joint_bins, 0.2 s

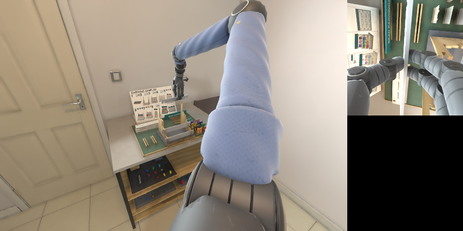R joints -5 125 -26 80 -52 33 -55, 550 -997 266, 16 -12 -98, -81 56 -20, 0, tips 0 -11 175, 15 11 177, -15 11 177. Torso joints 611. Base. Head -62 28. Camera 97 -90 654, 41 -77 -48, -88 -47 0

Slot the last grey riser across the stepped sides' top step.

147 135 122 150 122 124 135 0 128 128 128 128 128 128 128 128 128 128 128 128 128 128 128
